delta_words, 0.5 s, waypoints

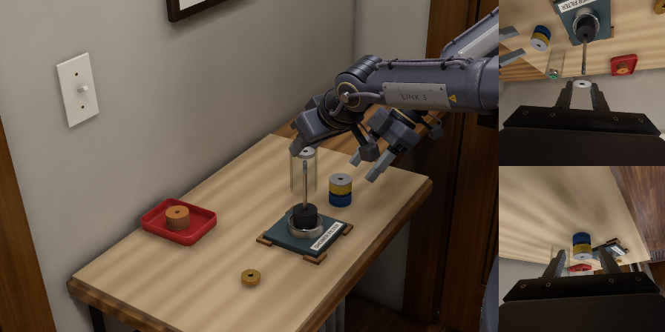R 204 685 1168, -61 76 -21, 32 0 -95, 61. L 74 558 1039, -36 75 55, -84 0 -55, 33. Camera 1627, -2 50 87, 100 5 0

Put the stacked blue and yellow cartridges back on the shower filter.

R left 36 down 43 near 11 L left 1 down 41 close 6
